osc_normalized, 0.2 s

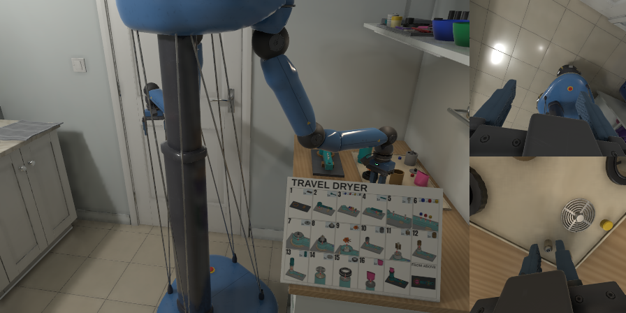R 509 -443 860, 0 0 -100, -16 -99 0, 25. L 80 564 929, 0 0 -100, 80 -60 0, 94. Base. Camera -721 -939 1547, 61 67 -42, 74 -67 0

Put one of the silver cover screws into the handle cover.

[0.000, -0.003, -0.012, 0.000, 0.000, 0.000, 0.46, 0.000, 0.000, 0.000, 0.000, 0.000, 0.000, -1.00, 0.000, 0.000, 0.000]
